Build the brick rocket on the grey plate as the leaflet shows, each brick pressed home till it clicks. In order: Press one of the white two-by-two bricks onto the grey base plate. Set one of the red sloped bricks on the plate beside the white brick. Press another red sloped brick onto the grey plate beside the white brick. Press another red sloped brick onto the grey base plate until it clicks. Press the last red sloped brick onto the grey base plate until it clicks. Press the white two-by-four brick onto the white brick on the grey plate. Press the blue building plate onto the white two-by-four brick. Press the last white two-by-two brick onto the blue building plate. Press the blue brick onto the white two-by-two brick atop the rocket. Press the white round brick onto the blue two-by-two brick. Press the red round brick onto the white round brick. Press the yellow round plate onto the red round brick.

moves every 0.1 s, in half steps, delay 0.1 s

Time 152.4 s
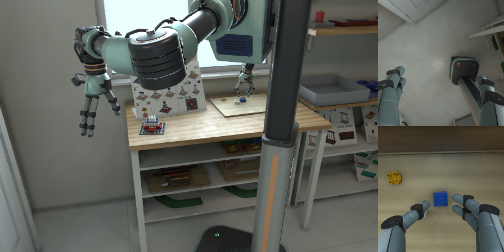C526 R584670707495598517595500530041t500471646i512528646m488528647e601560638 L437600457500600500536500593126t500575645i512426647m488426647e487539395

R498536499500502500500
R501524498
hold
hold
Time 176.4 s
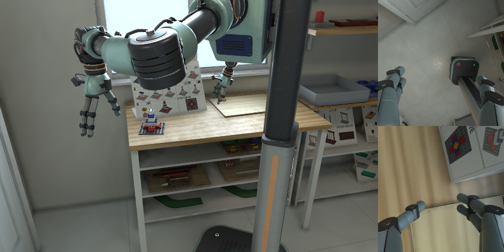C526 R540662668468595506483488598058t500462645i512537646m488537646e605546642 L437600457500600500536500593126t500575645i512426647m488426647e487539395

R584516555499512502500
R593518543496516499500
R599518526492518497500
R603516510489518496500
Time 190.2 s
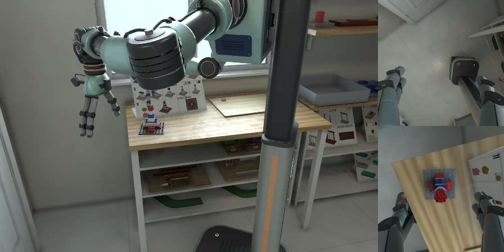C526 R451641614501600503497497600126t500427646i512571648m488570648e525593585 L437600457500600500536500593126t500575645i512426647m488426647e487539395

Rt500499499
R507502505t500505500i500497499m500496500
R533518521494492498500t500513500i500489499m500488500
R561536537490484498500t500513500i500489500m500488500
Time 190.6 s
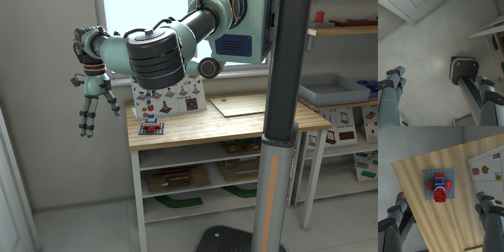C526 R452642615501600503496497600125t500428646i512570647m488570647e525593586 L437600457500600500536500593126t500575645i512426647m488426647e487539395

R576550547493482506500t500510500i500489500m500489500
R579556551499482515500t500506500i500488500m500489500
R577552552509486522500t500505500i500489500m500488500
R574544555517490528500t500505500i500489500m500489500
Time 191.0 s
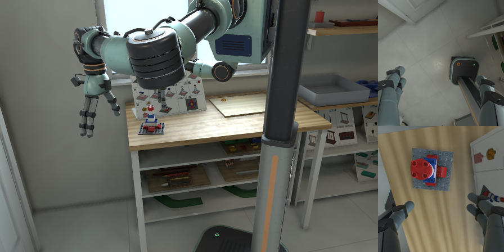C526 R465652624497600499484500599099t500441646i512557647m488557647e541598594 L437600457500600500536500593126t500575645i512426647m488426647e487539395

R570534560523490525500t500506500i500489497m500489496
R572528565526490522500t500507500i500488493m500488491
R584524561525484518500t500509500i500487487m500487485
R591516553521478512500t500509497i500488487m500489488
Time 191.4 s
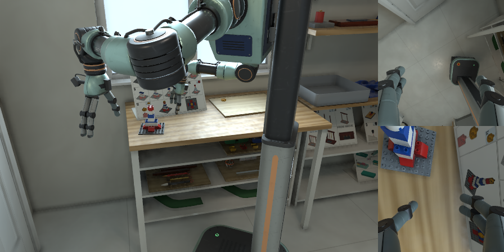C526 R483661639476596516477479595073t500449646i512539642m488538640e568600600 L437600457500600500536500593126t500575645i512426647m488426647e487539395

R597510549516474508500t500509493i500497493m500496493
R599504545514472503500t500509490i500497496m500497498
R599500545511472500500t500512486
R601498544510472495500t500513494i500496498m500495498
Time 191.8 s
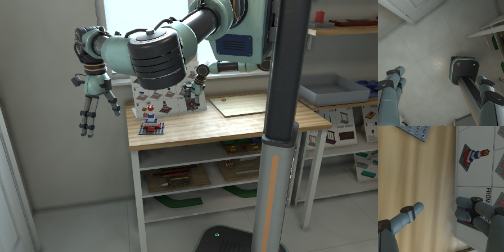C526 R503663649468592521459466585052t500462637i512531631m488530631e593590611 L437600457500600500536500593126t500575645i512426647m488426647e487539395

R601498539505470491500t500498501i500499500m500499500
R604502536500468489500t500498499
R602504536496468488500t500499496
R604506536495466485500t500503496i500499500
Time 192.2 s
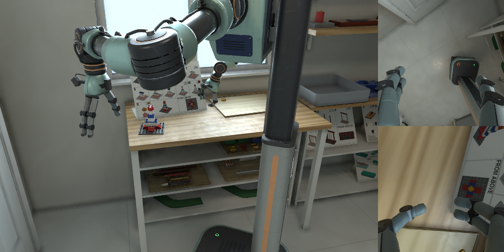C526 R526663658469594516439467572045t500466633i512530631m488529631e607569628 L437600457500600500536500593126t500575645i512426647m488426647e487539395

R599506537493468485500t500507499i500493498m500494498
R601506539491470484500t500501500i500500499m500501500
R599506545490472481500i500502500
R595506548490474481500
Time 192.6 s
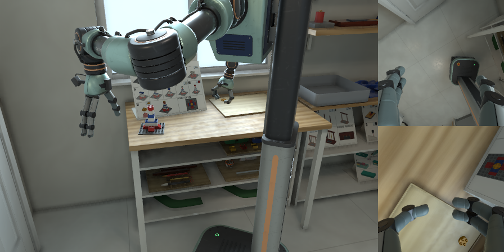C526 R545665665477597506422477559038t500471630i512526630m488526630e607548640 L437600457500600500536500593126t500575645i512426647m488426647e487539395

R595504548492474482500
R594502545496476482500
R590500544501478479500
R582498539505478481500
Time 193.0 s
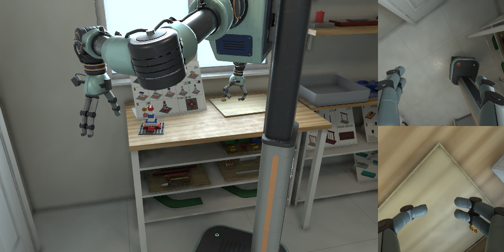C526 R568666677492600498409494542043t500469630i512529630m488529631e605544643 L437600457500600500536500593126t500575645i512426647m488426647e487539395

R549496522505486487500
R517496506
hold
hold
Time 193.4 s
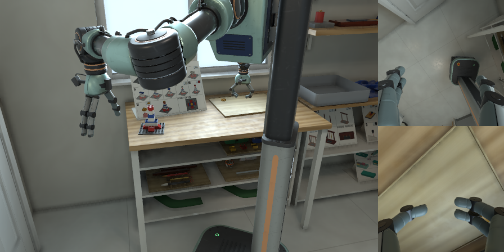C526 R577666682500600500406500534043t500469630i512529630m488529631e605543643 L437600457500600500536500593126t500575645i512426647m488426647e487539395

hold
hold
R499500497
hold
hold
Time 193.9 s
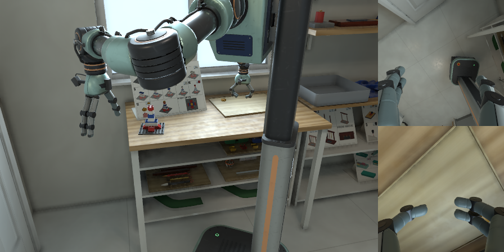C526 R577666682500600500406500534043t500469630i512529630m488529631e605544643 L437600457500600500536500593126t500575645i512426647m488426647e487539395

R501498498
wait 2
B498497504
B493487515
B487473529
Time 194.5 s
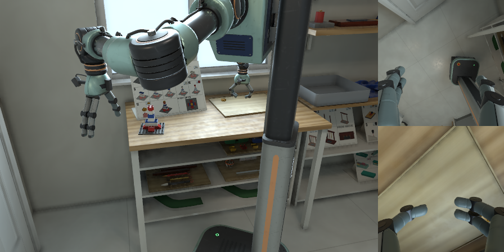C526 R575666682500600500406500533043t500469630i512529630m488529631e605544644 L438600456500600500535500594126t500575645i512426647m488426647e488539395

B482461542
B478452552
B476449556
B477451554
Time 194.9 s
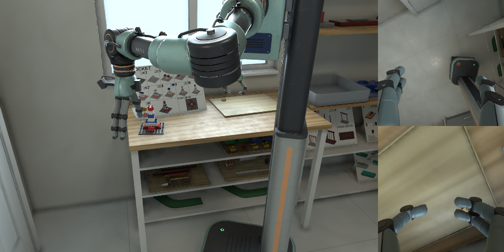C526 R567666697500600500402500520043t500469630i512529630m488529631e601544660 L462600454500600500522500597126t500575645i512426647m488426647e515539399

B480456549
B484465539
B490479525
hold
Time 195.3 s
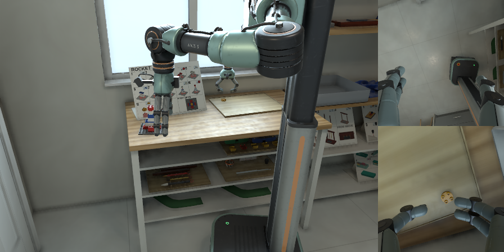C526 R557666711500600500400500507043t500469630i512529630m488529631e595544680 L485599457500600500509500600126t500575645i512426647m488426647e548539409

hold
hold
hold
hold
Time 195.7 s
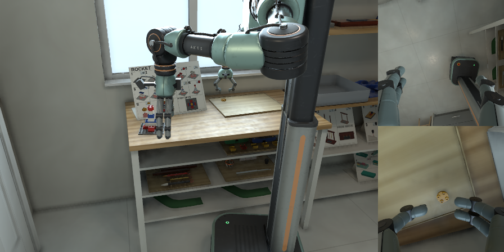C526 R555665710500600500400500506043t500469630i512529630m488529631e593543682 L485600455500600500508500600126t500575645i512426647m488426647e551539411

hold
hold
hold
hold
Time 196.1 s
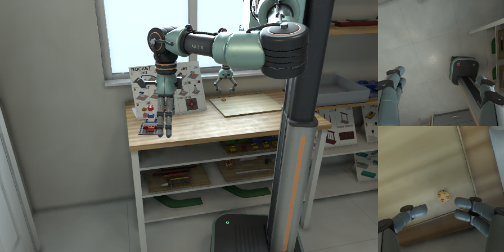C526 R555666711500600500400500506043t500469630i512529630m488529631e593544682 L486600456500600500508500600126t500575645i512426647m488426647e551539411

hold
R492498497
R484502498500498500500
R486514499500496500500
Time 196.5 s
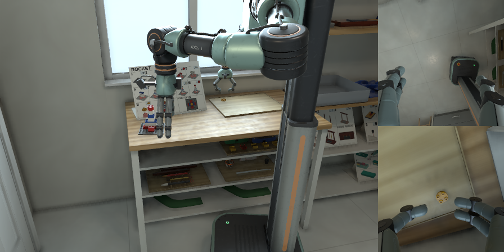C526 R554666710500600500400500506043t500469630i512529630m488529631e593544682 L486600455500600500508500600126t500575645i512426647m488426647e551539411

R492524497
R498518496
hold
hold
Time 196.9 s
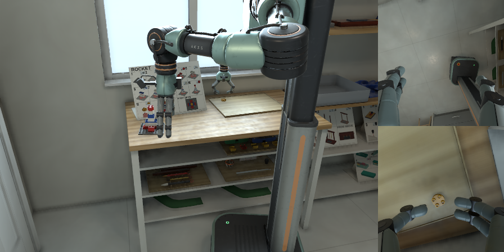C526 R552670710500600500400500504043t500469630i512529630m488529631e596553678 L486600456500600500508500600126t500575645i512426647m488426647e551539411

hold
hold
hold
R502498501
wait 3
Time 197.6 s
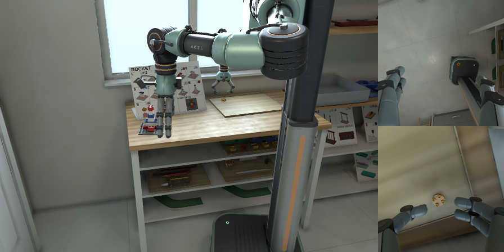C526 R552670710500600500400500504043t500469630i512529630m488529631e596553678 L486600456500600500508500600126t500575645i512426647m488426647e551539411

R508518503
R512536504
R512546501500502500500
R506542502
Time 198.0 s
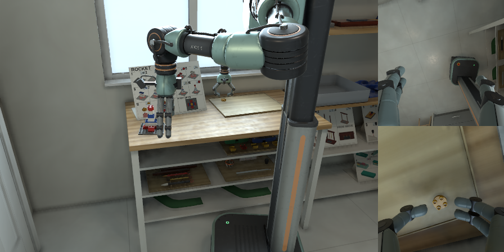C526 R553674711500600500400500504043t500469630i512529630m488529631e596559675 L486600456500600500508500600126t500575645i512426647m488426647e551539411

R503534500
R501524498
R501512498
R503502500
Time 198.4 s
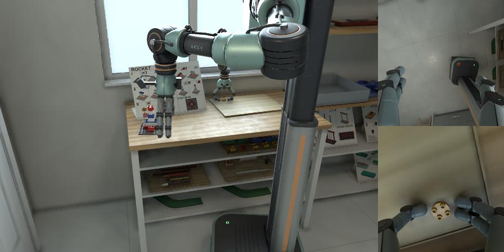C526 R554682711500600500400500505043t500469630i512529630m488529630e594568670 L486600456500600500508500600126t500575645i512426647m488426647e551539411

hold
Rt500501499
Rt500506499i500496500m500496500
Rt500513500i500488500m500488500
Ri500488500m500488500
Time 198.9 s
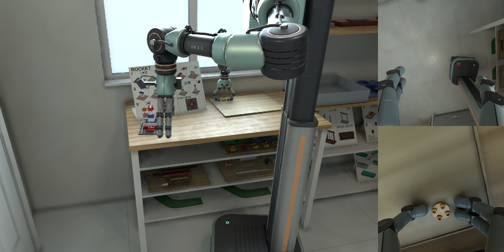C526 R554682711500600500400500505038t500472629i512527630m488528630e594569670 L486600456500600500508500600126t500575645i512426647m488426647e551539411

Rt500508500i500489500m500489500
Rt500494500i500495500m500501500
Rt500495499i500501500m500498499
Rt500499498i500500499m500496498
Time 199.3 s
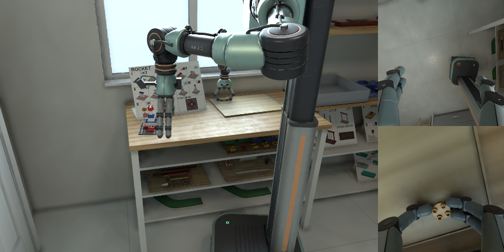C526 R554682711500600500400500505026t500476630i512516630m488522631e594569670 L486600455500600500508500600126t500575645i512426647m488426647e551539411

Rt500507497i500496498m500492498
Ri500494498m500492498
Rt500507498
Ri500497499m500492497
